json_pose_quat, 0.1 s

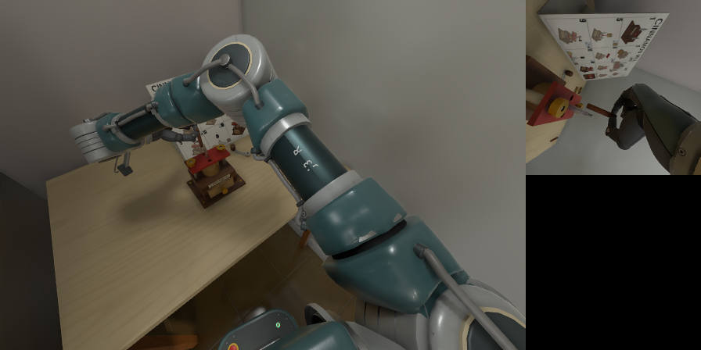R 596 -44 217, -16 -92 -36, 98 -18 1, 0, tips 18 35 106, 19 55 109, 6 43 68, -10 42 60, -21 40 55. Base. Camera 125 -31 553, 58 -25 -77, -40 -92 0
{"arm": {"position": [0.596, -0.044, 0.217], "rotation": [0.368, 0.635, 0.524, -0.432], "gripper": 0.000, "thumb": [0.018, 0.035, 0.106], "index": [0.019, 0.055, 0.109], "middle": [0.006, 0.043, 0.068], "ring": [-0.010, 0.042, 0.060], "little": [-0.021, 0.040, 0.055]}, "base": [0.000, 0.000, 0.000]}

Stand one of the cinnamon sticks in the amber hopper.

{"arm": {"position": [0.597, -0.044, 0.210], "rotation": [0.349, 0.652, 0.504, -0.447], "thumb": [0.018, 0.038, 0.105], "index": [0.019, 0.052, 0.107], "ring": [-0.010, 0.041, 0.059]}}
